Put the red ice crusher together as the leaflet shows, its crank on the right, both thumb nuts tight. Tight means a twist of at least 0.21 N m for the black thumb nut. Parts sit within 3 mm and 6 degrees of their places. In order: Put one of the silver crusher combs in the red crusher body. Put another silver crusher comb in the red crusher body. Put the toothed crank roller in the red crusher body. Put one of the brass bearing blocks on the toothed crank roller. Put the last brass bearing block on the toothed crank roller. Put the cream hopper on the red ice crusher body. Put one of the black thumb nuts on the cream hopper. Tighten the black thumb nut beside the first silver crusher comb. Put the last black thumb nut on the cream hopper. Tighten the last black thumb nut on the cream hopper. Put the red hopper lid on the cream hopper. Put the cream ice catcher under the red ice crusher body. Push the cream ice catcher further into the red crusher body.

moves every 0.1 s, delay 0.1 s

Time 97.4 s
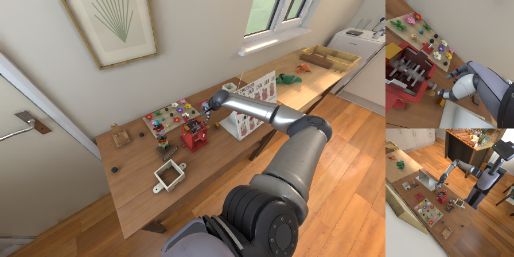C550 R518629381500600498471502596019t513517605i512562606m506536562r492534555e578571307 E465550

R512504507500525500500e495499505
R512504507501525500500e495499506
R512504508501525500500e493499507
R512504508501525500500e491497508
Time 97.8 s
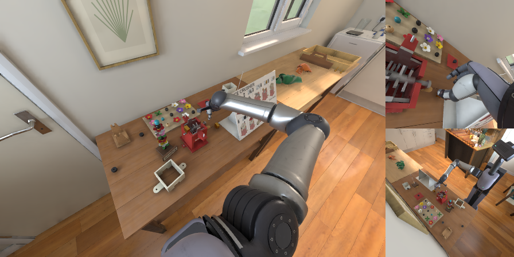C550 R522630384500600498499502600019t513517605i512562606m506536562r492534555e576571309 E465550

R512505508500525499500e489497510
R512504508500525499500e488496510
R512504508500525499500
R511504507501525500500
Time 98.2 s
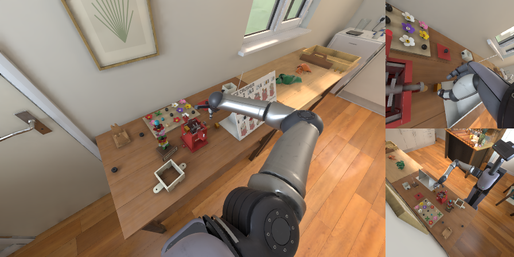C550 R526632386500600498524502597019t513517605i512562606m506536562r492534555e573570312 E465550

R512504507501525500500
R512504507501525500500
R512504507500525500500
R511504508500525499500
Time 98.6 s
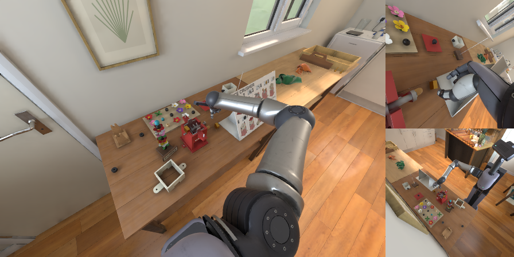C550 R531634389499600499554501584019t513517605i512562606m506536562r492534555e568568315 E465550

R511504508500525499500
R512504507500525499500
R512504507501525500500
R512504507501525500500
